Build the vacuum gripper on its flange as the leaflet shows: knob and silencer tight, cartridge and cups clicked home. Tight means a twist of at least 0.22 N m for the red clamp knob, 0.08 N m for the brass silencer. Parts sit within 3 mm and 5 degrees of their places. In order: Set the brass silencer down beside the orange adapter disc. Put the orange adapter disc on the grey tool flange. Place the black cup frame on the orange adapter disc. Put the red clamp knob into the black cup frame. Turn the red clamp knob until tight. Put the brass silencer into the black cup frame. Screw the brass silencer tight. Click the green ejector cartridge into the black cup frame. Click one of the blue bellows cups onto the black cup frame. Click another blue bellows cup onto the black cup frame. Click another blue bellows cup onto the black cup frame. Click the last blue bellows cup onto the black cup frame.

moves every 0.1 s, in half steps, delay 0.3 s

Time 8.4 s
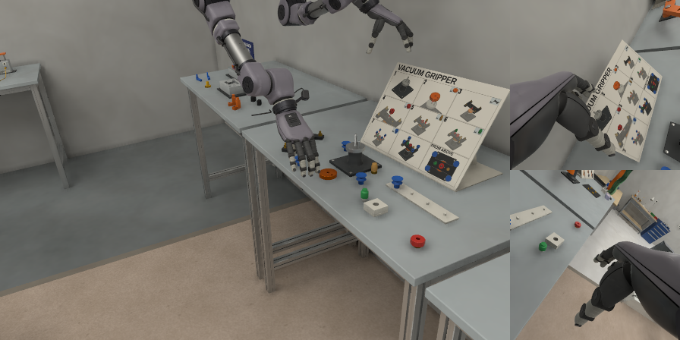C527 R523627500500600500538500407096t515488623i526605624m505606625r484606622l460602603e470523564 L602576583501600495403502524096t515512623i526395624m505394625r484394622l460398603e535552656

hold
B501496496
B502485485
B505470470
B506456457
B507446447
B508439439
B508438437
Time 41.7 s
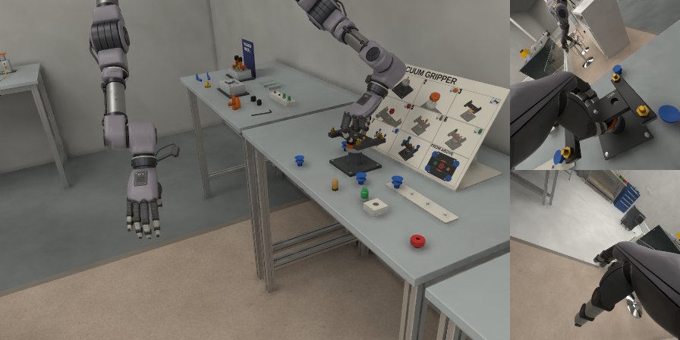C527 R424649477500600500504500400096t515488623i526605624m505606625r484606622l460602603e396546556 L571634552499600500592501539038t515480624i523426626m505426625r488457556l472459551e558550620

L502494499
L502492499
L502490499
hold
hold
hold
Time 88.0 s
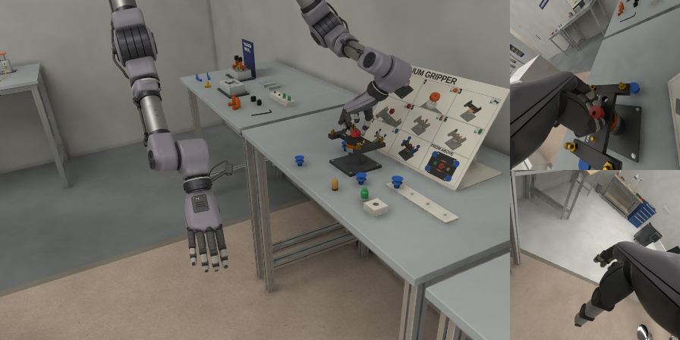C527 R466649443500600500522500402096t515488623i526605624m505606625r484606622l460602603e424546515 L572630553500600500589501455023t515472624i522435625m505433626r488457556l472460551e558561606

L499500498498428501500i500500499m500499500
L500498500498408501500t499503500i500499500m500497500
L500498500498398501500t500505500i501495500m500495500r500501503l500501502
L500498500498390501500i501494500m500497500r500502506l500501504
L500500500498392501500i500496500r500503507l500501505
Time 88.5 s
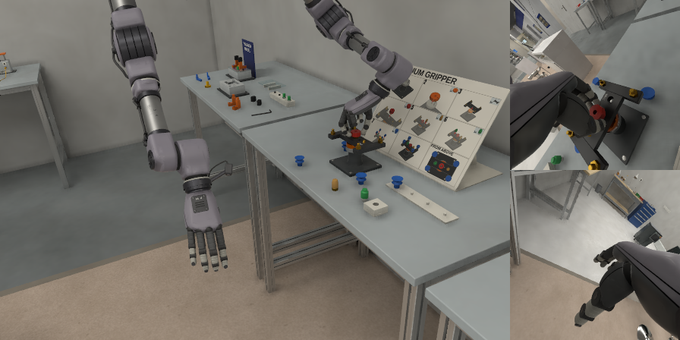C527 R466649442500600500522500402096t515488623i526605624m505606625r484606622l460602603e424546515 L571630552500600500600500503028t515474624i522432625m505430626r488457556l472460551e566554618

L498500501498392501500i500499500r500501506l500501505
L496500502498396501500r500500504l500501504
L497500499498400501500r500500503l500501503
L496500497496404500500l500501502
L496498497497406499500r500500501
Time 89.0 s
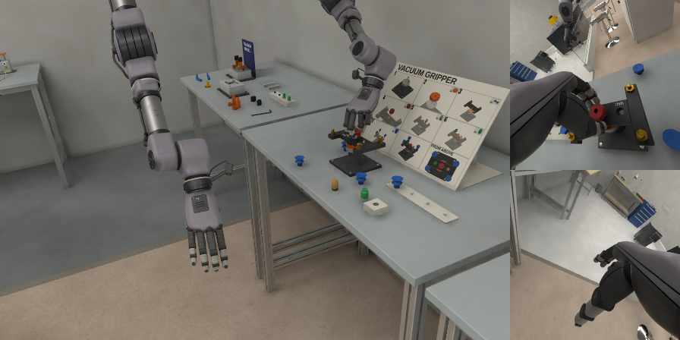C527 R466649442500600500522500402096t515488623i526605624m505606625r484606622l460602603e424546515 L571630552501600501563499577037t515479624i523427625m505427626r489460564l473461557e571541634

L496498500497404499500
L497500499499402498500
L499502498498398496500
L499500498498392496500
L499500498499390498500
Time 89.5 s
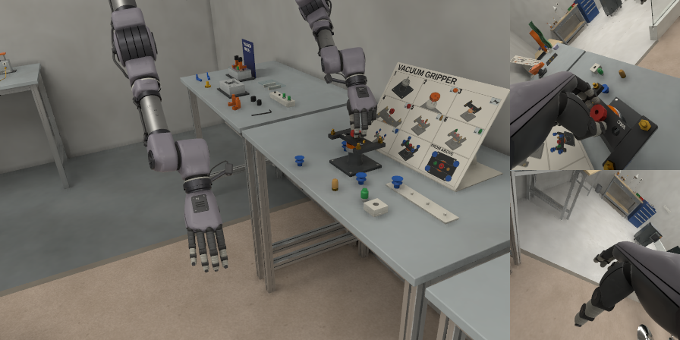C527 R466649442500600500522500402096t515488623i526605624m505606625r484606622l460602603e424546515 L571630552499600500484500599037t515479624i523427625m505427626r489460566l473463559e553548647

L501500497501392497500
L503500496501390497500
L501500497501392497500
L502500499502390499500
L500500500502390499500
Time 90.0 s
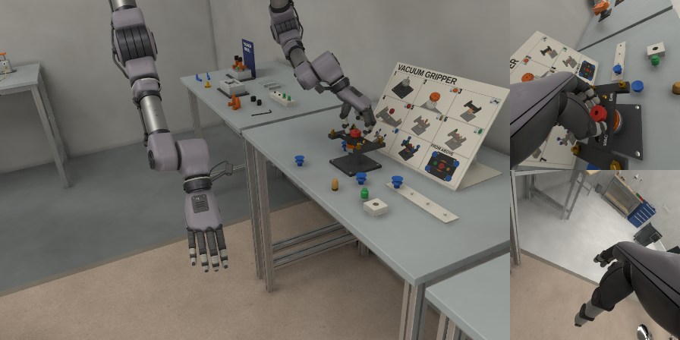C527 R466649442500600500522500402096t515488623i526605624m505606625r484606622l460602603e424546515 L571630551500600500411500545037t515479624i523427625m505427626r489460566l473463559e526563641

L500500500502390499500
L500498500504392498500
L502498499503390501500
L502498499503406501500
L503498501504446500500
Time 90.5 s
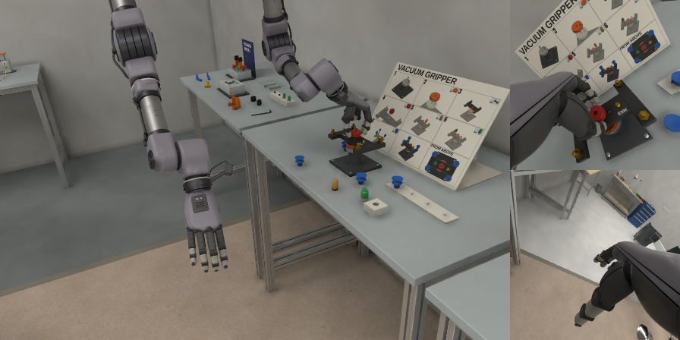C527 R465649442500600500522500402096t515488623i526605624m505606625r484606622l460602603e424546515 L571630551500600499411500453037t515479624i523427625m505427626r489460566l473463559e517573618

L501498502504480500500
L498500501
hold
Lt500498500i500502500m500504499
L500500500500504500500t500495500i500505500m500506499
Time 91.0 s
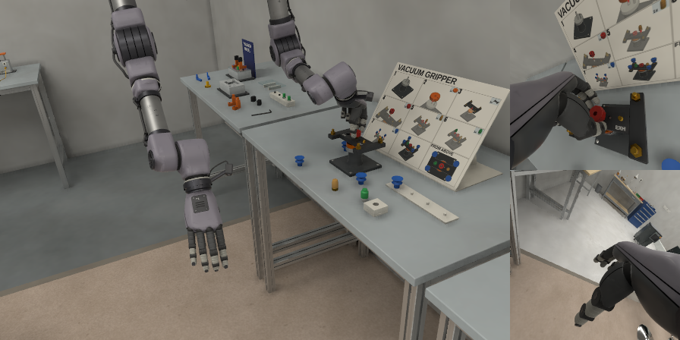C527 R466649442500600500522500402096t515488623i526605624m505606625r484606622l460602603e424546515 L571630551500600501447501415037t515479624i523427625m505427626r489460566l473463559e523574603

L500500500500510500500
L499500503500518500500t500496500i500505500m500505500
L500500500500534500500t500499500i500505500m500504500
L500500500500556500500t500498500i500501500m500501500
L500502500500578500500t501490498i500503499m500503499r500500498l500500499
L498502501498596501500t501481495i500506498m500507497r500500497l500500497
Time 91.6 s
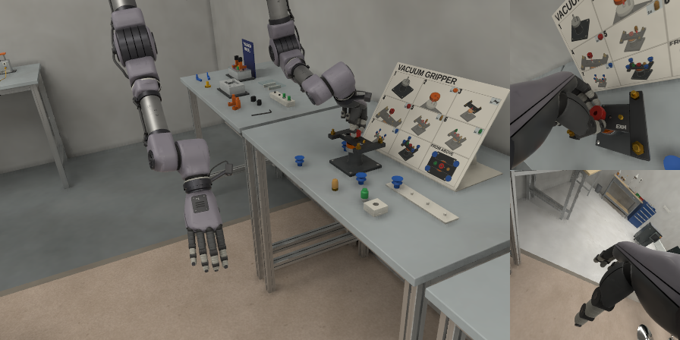C527 R466649442500600500522500402096t515488623i526605624m505606625r484606622l460602603e424546515 L571630551500600501442501419027t515475624i522432625m505433625r489460566l473463559e522574604

L496500502498604501500t501479493i499508497m500508496r500500497
L499500503499608498500t500479493i499510497m500511496r500500497
L500500504499610498500t500480494r500500497l500500498
L500500504497608499500r500500497l500500498
L500500504498610501500r500500497l500500498
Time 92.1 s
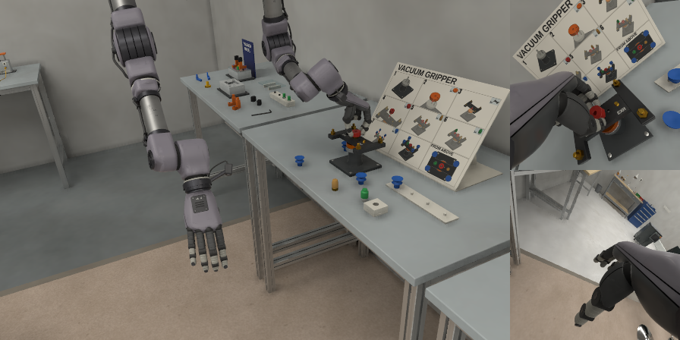C527 R465649442500600500522500402096t515488623i526605624m505606625r484606622l460602603e424546515 L571630551499600501403500475023t516472624i522435625m505434625r489460563l473463557e517572620

L503500505498610501500i499508498r500499497l500499498
L503500505498608501500
L503500505500608500500
L504500505500608500500t499480494r500499498l500499498
L504500505498600501500
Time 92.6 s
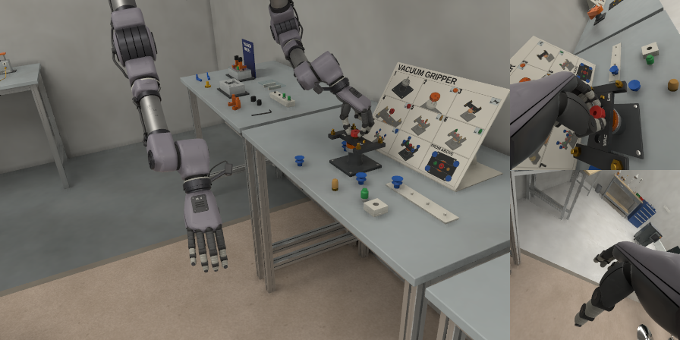C527 R465649442500600500522500402096t515488623i526605624m505606625r484606622l460602603e424546515 L570630551500600500425500566022t516472624i522436625m505435625r489460559l473462554e529562643

L506500504499596503500
L506500504501594502500
L508500503503594501500
L507500501503598501500
L506500499501602502500
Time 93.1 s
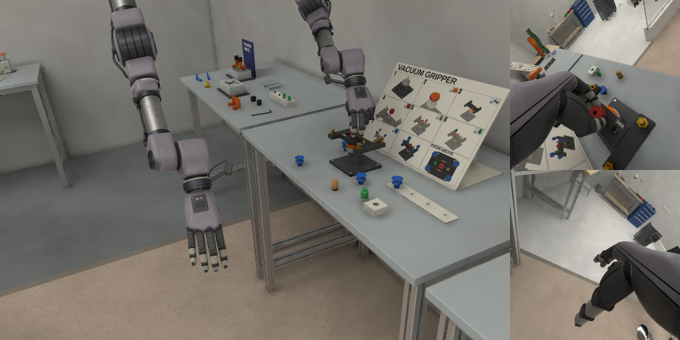C527 R465649442500600500522500402096t515488623i526605624m505606625r484606622l460602603e424546515 L570631552501600499513500599022t517472624i522435625m505434625r488458556l472461551e561543645

L506500499499610503500t498481494r500499500l500499499
L506500499501610502500
L505500497501608502500
L505500496503608501500
L505500496502608499500
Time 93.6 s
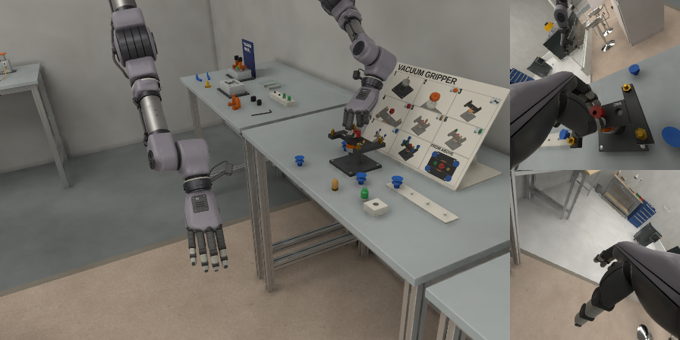C527 R466649442500600500522500402096t515488623i526605624m505606625r484606622l460602603e424546515 L571631552500600499586500551022t516472624i522435625m505434625r488458556l472460551e570546628

L502500495502606499500
L502498495503576501500
L500498496503536501500
L498500496502510499500
hold
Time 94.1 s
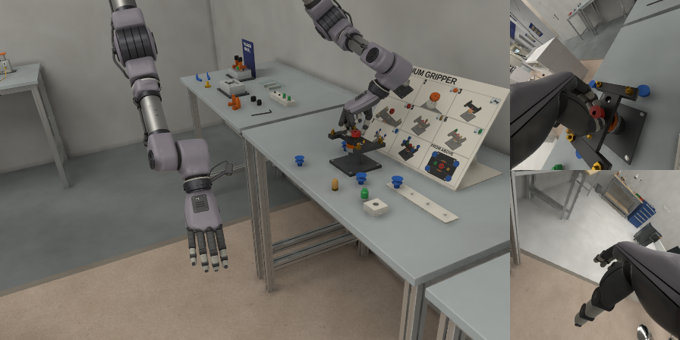C527 R466649442500600500522500402096t515488623i526605624m505606625r484606622l460602603e424546515 L571631552499600499592500461022t515472624i522435625m505433625r488457556l472460550e559561607

hold
L499500498500500500500
hold
hold
hold
hold
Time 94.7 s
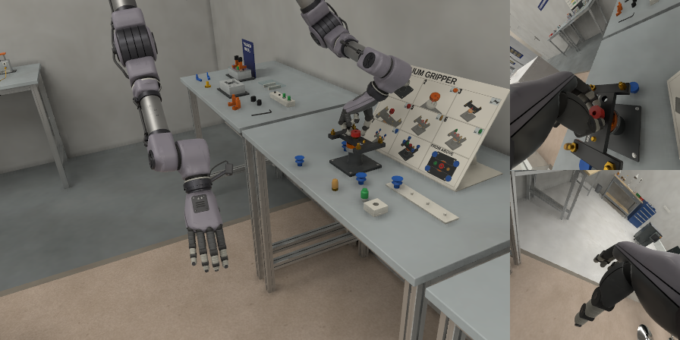C527 R466649442500600500522500402096t515488623i526605624m505606625r484606622l460602603e424546515 L572631552499600500588500452022t514472624i522435625m505433625r488457556l472460550e558561606

L500500500
Lm500513495
hold
L499500498
Lt501488497i500505499m500508497
L498500496500496500500t500498500i500501500m500501500
L498500496500488500500t500501500i500499500m500499500
L498500496500480500500
L498500496500466500500i500499500m500499500
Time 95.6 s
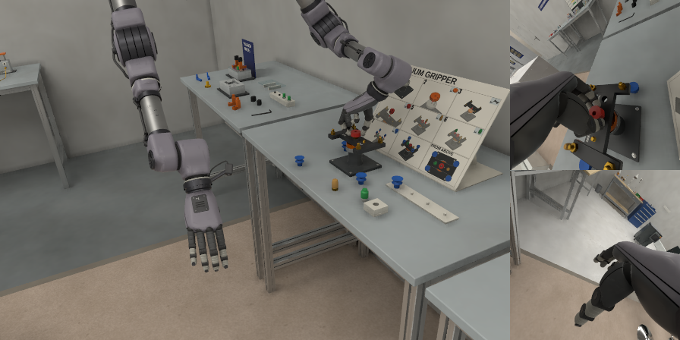C527 R466649442500600500522500402096t515488623i526605624m505606625r484606622l460602603e424546515 L571630552499600500588501453024t514472624i522435625m505433625r488457556l472460550e558561606

L499500498500444500500t500501500
L500500500499422498500t500503500i500497500m500496500
L501500502499406498500t500505500i501495500r500502504l500501504
L498500501498396501500i501494500r500501505l501503505
L498498501498392501500i500497500r500501505l501502506
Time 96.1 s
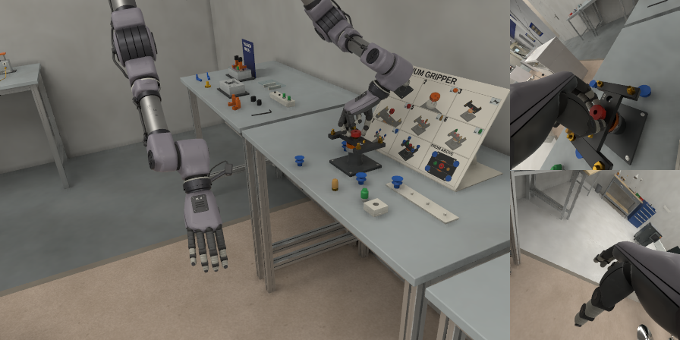C527 R466649442500600500522500402096t515488623i526605624m505606625r484606622l460602603e424546515 L571631552500600500599500484028t514474624i522432625m505431626r488457556l472460550e562558611

L498498501498390501500t501501500r500501506l500501505
L499500503497392499500i500501500l500500504
L499502503497392499500r500501504
L497500499496398500500
L496498497496406500500
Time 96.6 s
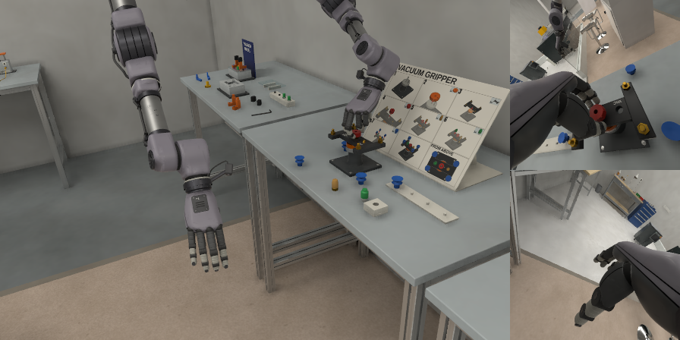C527 R466649442500600500522500402096t515488623i526605624m505606625r484606622l460602603e424546515 L571631552501600502566498575037t515479624i523427625m505428626r489460564l473462558e571541635

L496498497497406499500
L497500499499406498500
L497502499499402498500
L499502498498394496500
L501500497500394496500
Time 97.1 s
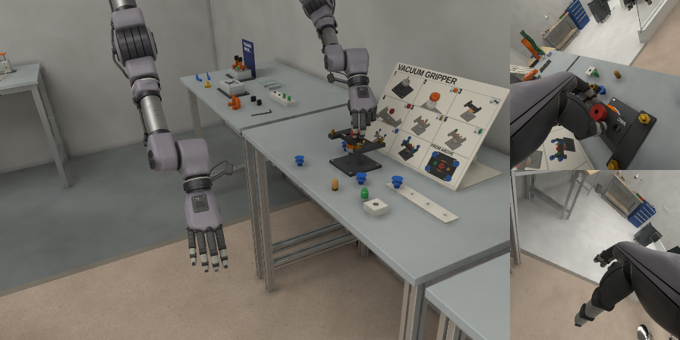C527 R466649442500600500522500402096t515488623i526605624m505606625r484606622l460602603e424546515 L571630552499600501486499599037t515479624i523428625m505428626r489460566l473462559e551549648

L501500497501390497500
L502500499501390497500
L502500499501390497500
L502500499501390497500
L502500499504390498500
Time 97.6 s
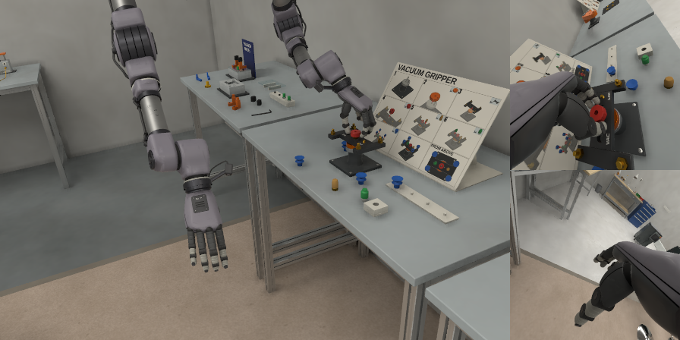C527 R466649442500600500522500402096t515488623i526605624m505606625r484606622l460602603e424546515 L571631552499600500412499547037t515479624i523428625m505428626r489460566l473462559e525564640

L500500500504392500500
L500500500503390501500
L502498499502390499500
L503498501504390498500
L503498501504422500500
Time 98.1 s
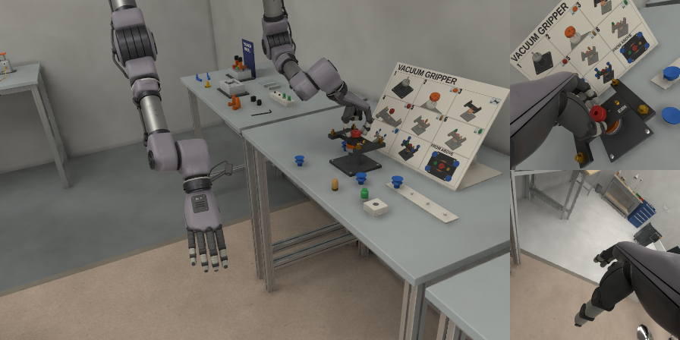C527 R466649442500600500522500402096t515488623i526605624m505606625r484606622l460602603e424546515 L571631551499600499411499455037t515479624i523428625m505428626r489460566l473462559e518573616

L501498502504464500500
hold
hold
L499498498501504502500i500501500m500501500
L500500500501508502500t500496500i500504500m500505500
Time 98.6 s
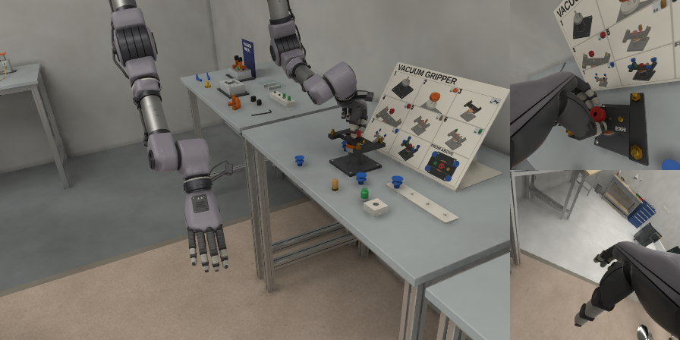C527 R466649442500600500522500402096t515488623i526605624m505606625r484606622l460602603e424546515 L571631552500600500447500415037t515479624i523428625m505428626r489460566l473462559e523574603

L500500500500516500500t500495500i500505500
L500500500500526500500i500505500m500506500
L498500501500550500500t500501500i499505500m500505500
L498502501500572500500t500496499i500502499m500502499
L498500501499592498500t501489498i500504499m500504498r500500497l500500498
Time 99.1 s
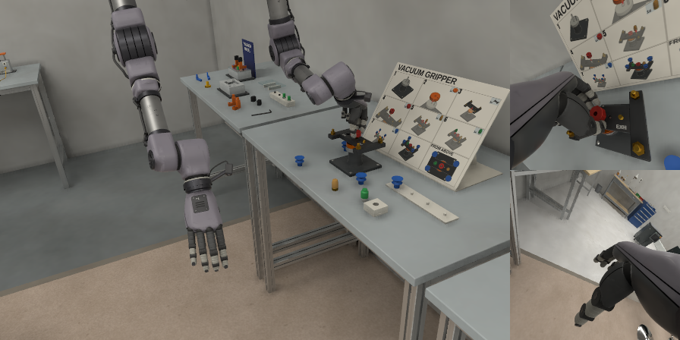C527 R466649442500600500522500402096t515488623i526605624m505606625r484606622l460602603e424546515 L571630551500600500438500421028t515476624i522433625m505433626r489460566l473462559e522574605

L499500498497602499500t501481495i499507497m500507496
L499500503498608501500t501480494i499509497m500508496r500500497l500500497
L499500503500610500500t501480494i499511497m500510496r500500497
L499498503499608498500r500500497l500500498
L502498504497606499500r500500497l500500498
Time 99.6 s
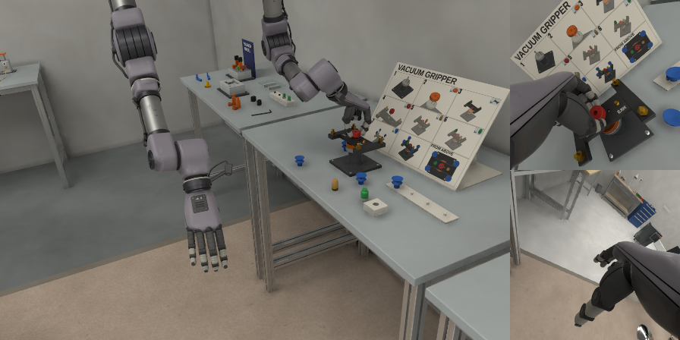C527 R465649442500600500522500402096t515488623i526605624m505606625r484606622l460602603e424546515 L571631551499600501401499488024t516473624i522435625m505435624r489460563l473462557e517571624

L502498504498608501500t500481494r500499497l500500498
L502498504498608501500
L502498504498608501500r500499497l500499498
L503498505499606503500
L503498505501604502500
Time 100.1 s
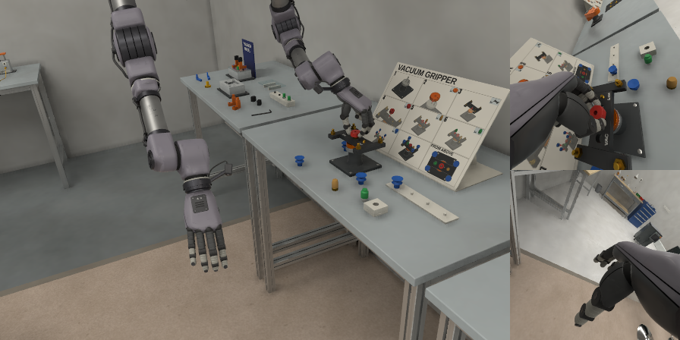C527 R465649442500600500522500402096t515488623i526605624m505606625r484606622l460602603e424546515 L571631551501600501434500575023t516473624i522435625m505435625r488459559l473462554e532559645

L504498505500596500500r500499499l500499498
L504500505501596502500
L504500505501596502500
L504500505501598502500
L505498502501602502500
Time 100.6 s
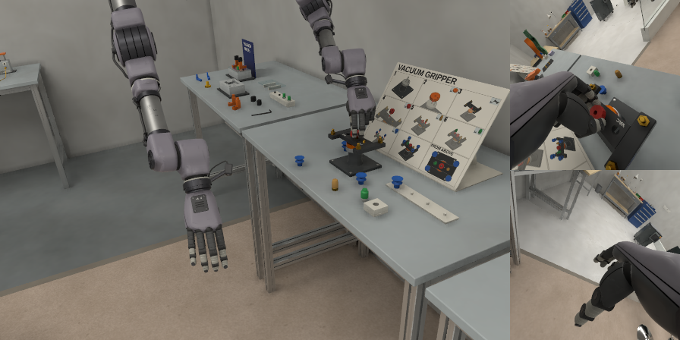C527 R465649442500600500522500402096t515488623i526605624m505606625r484606622l460602603e424546515 L570631552501600500508500600023t516473624i522435625m505435625r488458556l473461552e554547647

L505498502504606503500
L505498502503610501500
L505498502501610502500
L504498500503610501500
L504498500503610501500
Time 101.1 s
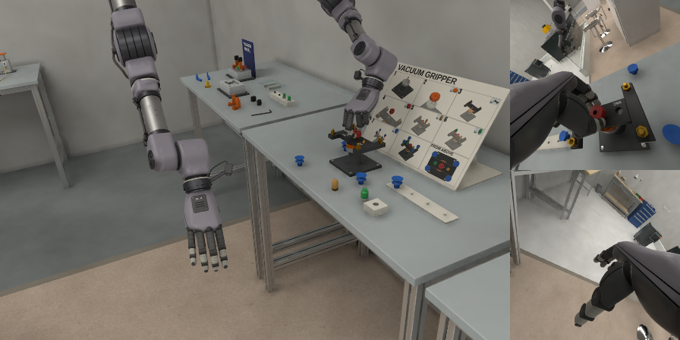C527 R465649442500600500522500402096t515488623i526605624m505606625r484606622l460602603e424546515 L571631552501600499588499548023t516472624i522434625m505434625r488458556l472461551e570545629

L504498500504608500500
L504498498504588500500
L502496499504550498500
L502496499502516499500
Lt499482495r500499500l500499500
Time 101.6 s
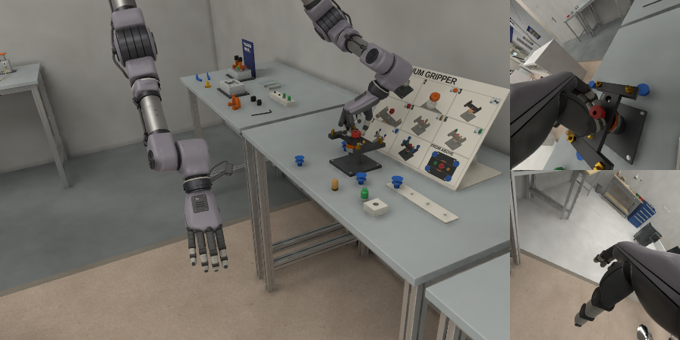C527 R466649442500600500522500402096t515488623i526605624m505606625r484606622l460602603e424546515 L571631552499600499594500465023t515472624i522435625m505434625r488458556l472461551e562558612

hold
hold
hold
L504496500
hold
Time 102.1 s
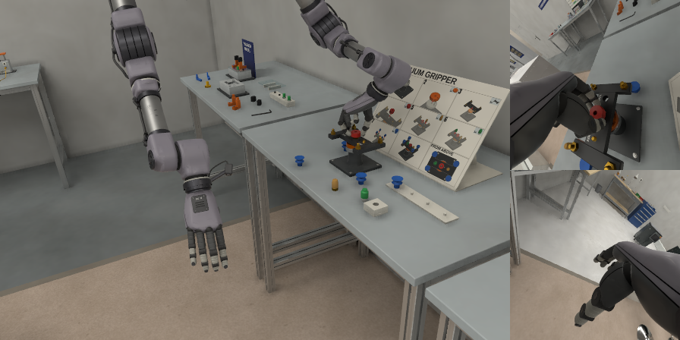C527 R465649442500600500522500402096t515488623i526605624m505606625r484606622l460602603e424546515 L571631552499600500588500453023t516473624i522435625m505434625r488457556l472460551e558562606

hold
hold
L504496498500498500500t500490497i500506498m500506498
L504496498500494500500t500499500i500501500m500501500
L504496498499484498500t500501500i500499500m500499500
L503496501499474498500
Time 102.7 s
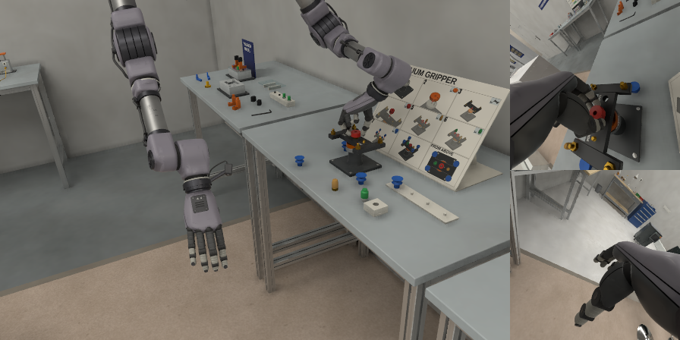C527 R465649442500600500522500402096t515488623i526605624m505606625r484606622l460602603e424546515 L571631552499600500588500453023t515472624i522435625m505434625r488457556l472460551e558561606

L503498501500450500500t500501500i500500499
L502498499500428500500t500501500m500500499
L502498499500408500500t500505500i500496500m500497499
L500500500498398501500i500495500m500497499r500502504l500502504
L500500500498392501500i500496500m500497499r500501505l500501504
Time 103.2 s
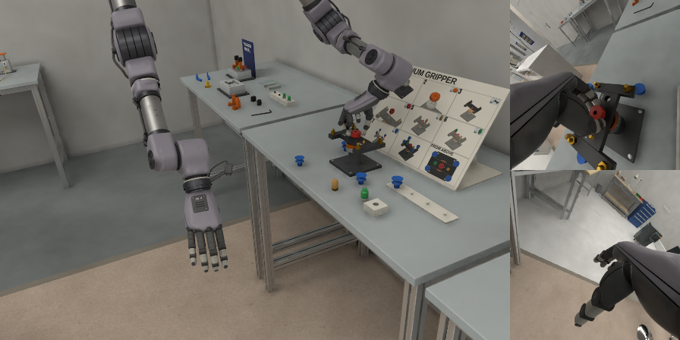C527 R465649442500600500522500402096t515488623i526605624m505606625r484606622l460602603e424546515 L571630552500600500596500472027t515474624i522432625m505431626r488457556l472460551e561558611

L498500501498392501500m500499500r500501505l500501505
L496498500497392499500i500500501r500501505l500501505
L496500500497394499500i500501500r500501505
L496500500496396500500r500501504
L495500498496404500500l500500501
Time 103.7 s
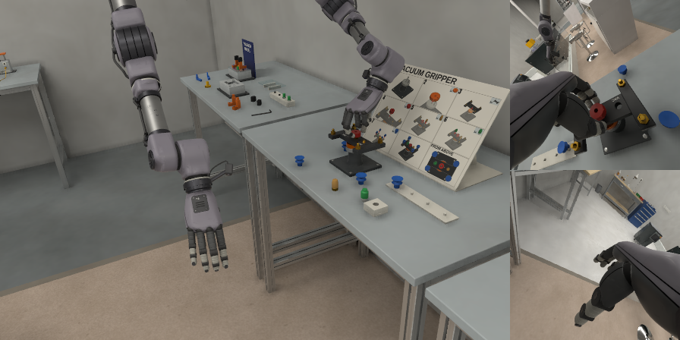C527 R466649442500600500522500402096t515488623i526605624m505606625r484606622l460602603e424546515 L572630552501600501583498556037t515478624i523427625m505427624r488458561l473461555e571544630

L496498497496406500500
L496498497497408499500
L497500499497404499500
L497500499499398498500
L499500498499412498500
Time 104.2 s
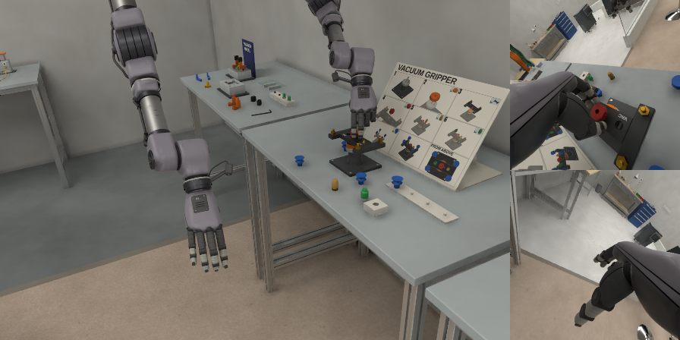C527 R466649442500600500522500402096t515488623i526605624m505606625r484606622l460602603e424546515 L571630552500600501501499600036t515479624i523428625m505427625r489460566l473462559e554548647

L499500498498450496500
hold
hold
L500500500500500500500
Lt500498500i500502500m500502500
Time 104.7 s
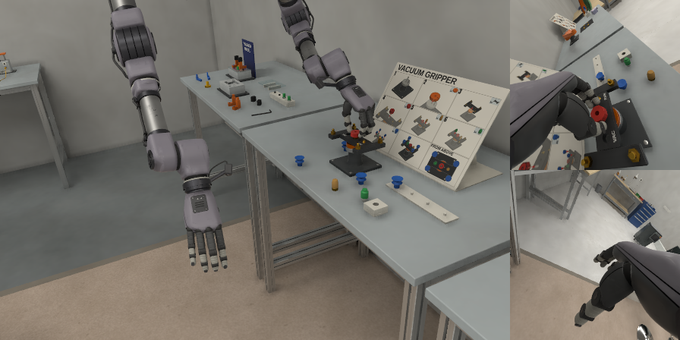C527 R465649442500600500522500402096t515488623i526605624m505606625r484606622l460602603e424546515 L571630551500600500441500581036t515479624i523428625m505427625r489460566l473462559e536557646

L500500500500502500500t500494500i499506500m500506500
L500500500500506500500t500491500i499509500m500509500
L500500500500506500500t500499500i499510500m500511500
L500500500500514500500i500505500m500505500
L500500500500532500500t501487497i500504498m500502498r500500499l500500499
L499502503500546500500t502472491i499509496m500506495r500500497l500500497
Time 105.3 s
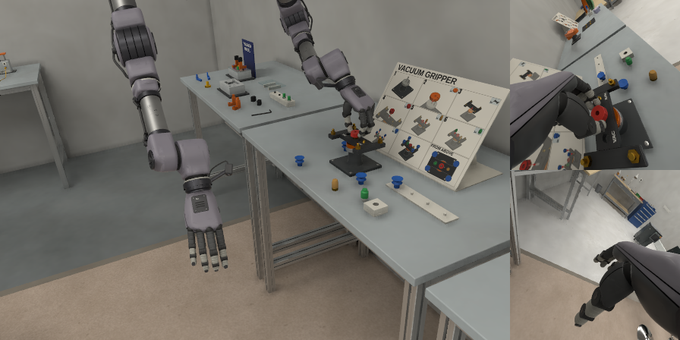C527 R465649442500600500522500402096t515488623i526605624m505606625r484606622l460602603e424546515 L571630552501600500442500581027t515475624i522433625m505433625r489460566l473462559e536557646

L498500501500552500500t503464486i499515494m500512494
L499500498500554500500t502468487i499517494r500500497
L499498498501556502500t502468487i498519493m500514494r500500497l500500498
L500498500501554502500l500500498
L500500500498552501500r500500497l500500498
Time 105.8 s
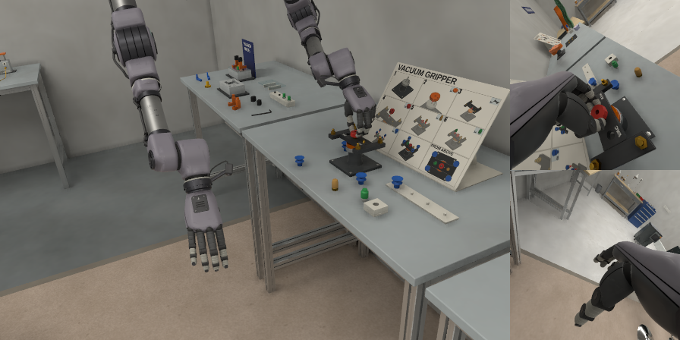C527 R466649442500600500522500402096t515488623i526605624m505606625r484606622l460602603e424546515 L571630552501600500472500596022t516472624i522433625m505436624r489460563l473462556e547551648

L500500500498546501500m500513495l500499498
L498498501501536502500r500499497l500499498
L498498501501524502500
L498500501500520500500t500468487r500499498l500499498
L498500501500518500500
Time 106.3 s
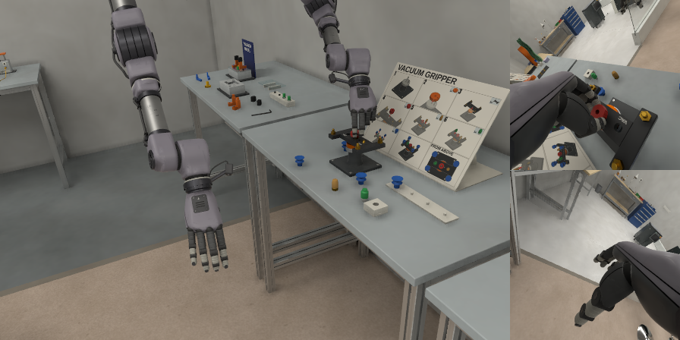C527 R466649442500600500522500402096t515488623i526605624m505606625r484606622l460602603e424546515 L571630552501600499516501599022t518472624i522433625m505437624r489460559l473462554e561543645

L498500501503518501500
L498500501503518501500t498468487r500499499l500499499
L496500502500520500500
L496500502500520500500
L496500502501520502500
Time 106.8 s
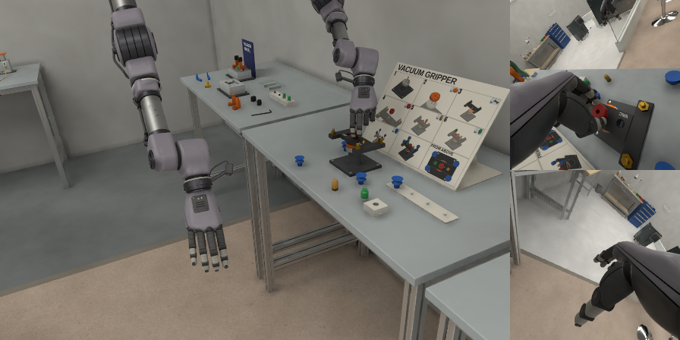C527 R466649442500600500522500402096t515488623i526605624m505606625r484606622l460602603e424546515 L571630552501600500530500595022t518472624i522433625m505437624r488458557l472460551e565542643

L498500501500496500500
hold
Lt497469487
hold
hold
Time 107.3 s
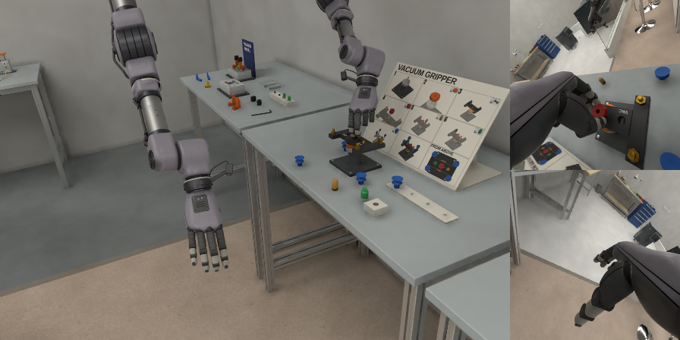C527 R466649442500600500522500402096t515488623i526605624m505606625r484606622l460602603e424546515 L572630552501600499540500592022t518472624i522433625m505437624r488457556l472460551e567541641

L500500500500512500500t499467486i498521493m500514493
L500502500500522500500t500466485
L498502501500526500500i498522492
L498502501500526500500
L498502501501526502500
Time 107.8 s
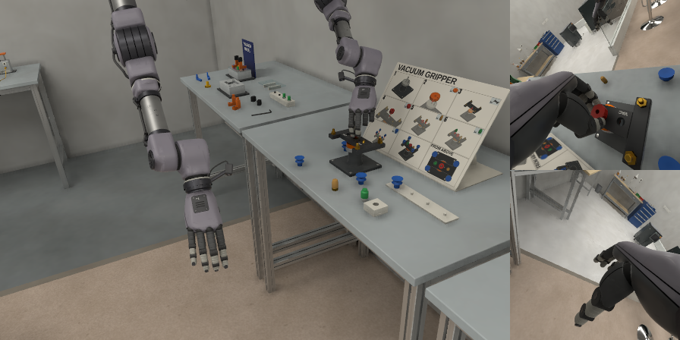C527 R466649442500600500522500402096t515488623i526605624m505606625r484606622l460602603e424546515 L571630552501600499541501591022t516471624i522433625m505437625r488457556l472460551e568540641

L498502501501526502500
hold
L495502504502508499500
L495500504
hold
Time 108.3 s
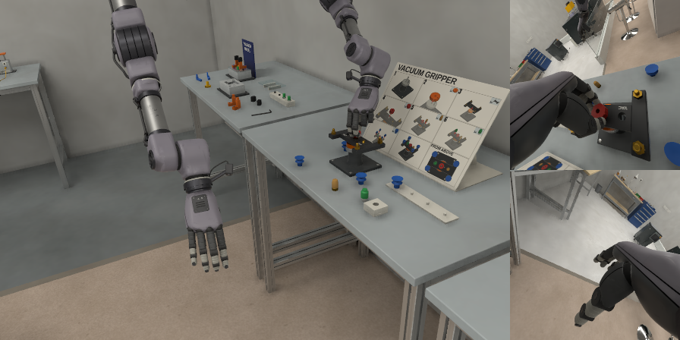C527 R466649442500600500522500402096t515488623i526605624m505606625r484606622l460602603e424546515 L572630551501600498558501582020t514471623i522433625m505438624r488457556l472460551e570540637

hold
L495500504501514502500t506468486i498523491
L495502504501526502500
L496502506503534501500
L494500507502532499500t506467486m500510495
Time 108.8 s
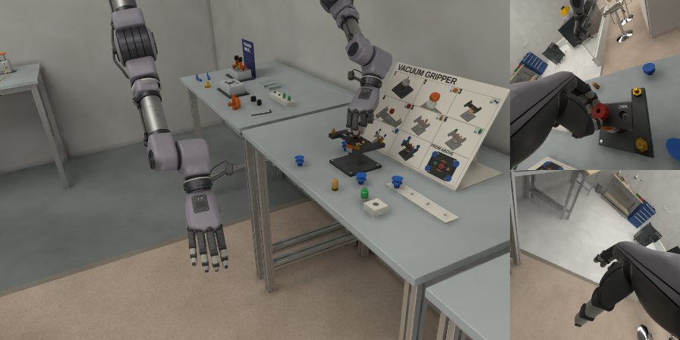C527 R466649442500600500522500402096t515488623i526605624m505606625r484606622l460602603e424546515 L572630551501600498560500580019t511470623i522433625m505439624r488457556l472460551e571540637

L494500507503522501500
Lt510471488i498524491
hold
hold
L497502504500500500500t510471487i498525490m500506497
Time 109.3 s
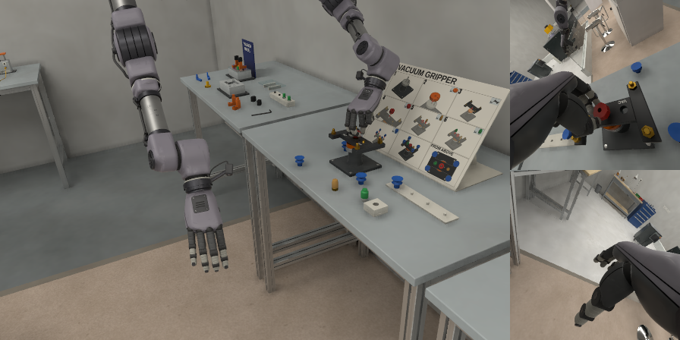C527 R466649442500600500522500402096t515488623i526605624m505606625r484606622l460602603e424546515 L572630550501600498577501564014t510467622i522433625m505442622r488457556l472460551e571543632

hold
hold
Lt510470487m500503499
L498500501500500500500
hold
hold
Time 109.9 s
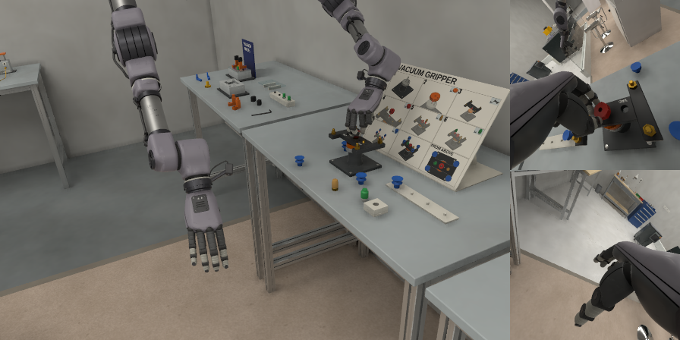C527 R466649442500600500522500402096t515488623i526605624m505606625r484606622l460602603e424546515 L572630550501600498577501564014t512467623i522433625m505444622r488457556l472460551e571543632

hold
L498500501500500500500
Lt510470486i498526490m500501500
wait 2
L494502507503496501500t507475490i498522492
L491502513503494501500t503490497i499509498m500500499
L491502513t500501500i500500499m500499500
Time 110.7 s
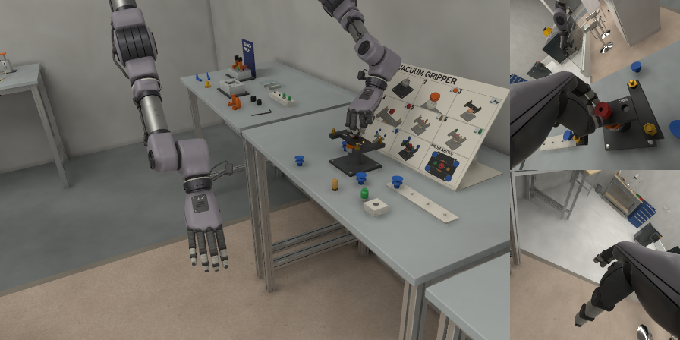C527 R466649442500600500522500402096t515488623i526605624m505606625r484606622l460602603e424546515 L573630550501600497578501563014t514467623i522433625m505445622r488457556l472460551e571543631

L491504513503498501500i500499500
Lt502501500m500499500
Li500499500
Lt502502500i500498500m500497500
Lt502507500i501495499m500489501r500501502l500501502
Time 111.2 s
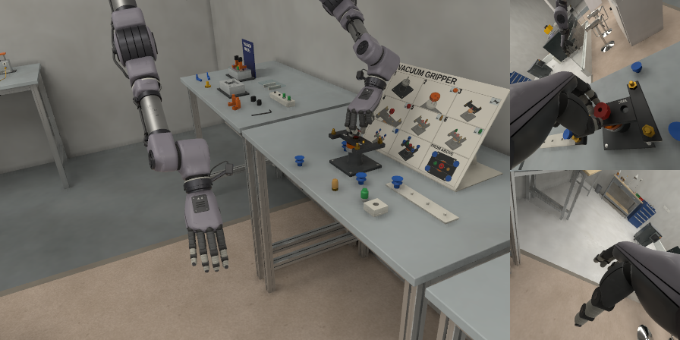C527 R466649442500600500522500402096t515488623i526605624m505606625r484606622l460602603e424546515 L572630550501600498576500565018t512470623i523430626m505443622r488457556l472460551e572542632

Lt502510501i501494500m500484503r500501505l500501504
Lt501507501m500481503r500501505l500501505
Lt501499501i500502500m500492503r500502508l501502507
L503498496500502500500t500493501i499507500m500497501
L501498497500504500500t500490500i499510500m500499500
L500500500500506500500t500489500i499510500m500499500
